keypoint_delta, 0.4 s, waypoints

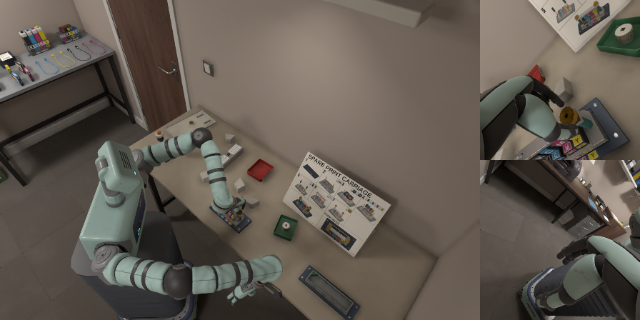R -4 1135 358, 0 100 1, -95 0 -31, 63, tips 13 2 105, 18 77 106, 3 77 105. L -18 1211 771, -1 100 0, -61 -1 -79, 21, tips 13 -16 105, 13 -63 106, 6 -36 59. Base. Camera 1314, -1 74 67, 100 1 0

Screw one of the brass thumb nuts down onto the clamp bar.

R500500501504500500496500497t500499500i500500500m500500500 L498500499538500488465499511t500500500i500500500m500500502 B500500500
